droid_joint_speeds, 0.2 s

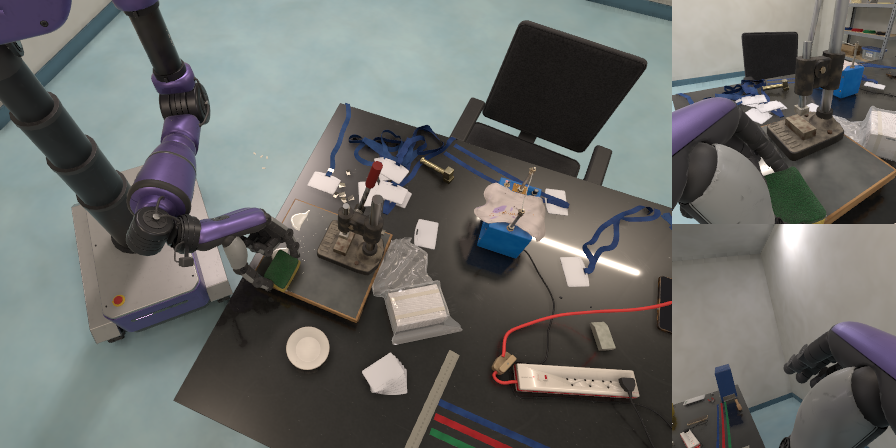R joints 15 24 -26 136 28 -50 58, 632 -16 494, 24 84 -48, 90 -1 43, 168, tips 26 -19 216, 37 182 218, 7 183 219, -22 184 213, -49 181 180. L joints 5 4 -19 104 -53 -109 132, 629 474 92, 50 36 -79, 49 -87 -9, 51, tips 26 -26 218, 26 -131 220, 11 -76 127, -17 -70 114, -37 -69 103. Torso joints 618. Camera 1115 429 1169, -45 18 -88, 38 93 0

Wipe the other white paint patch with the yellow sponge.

[0.00, -0.01, -0.01, 0.01, -0.01, -0.01, 0.00, 0.00, 0.000, 0.000, 0.000, 0.000, 0.000, 0.000, 0.000, 0.000, 0.000, 0.000, 0.000, 0.000, 0.000, 0.000, 0.000, -0.23, 0.12, 0.09, 0.20, 0.01, 0.02, -0.06, 0.79, 0.000, 0.000, 0.000, 0.000, 0.000, 0.000, 0.000, 0.000, 0.000, 0.000, 0.000, 0.000, 0.000, 0.000, 0.000, 0.000]
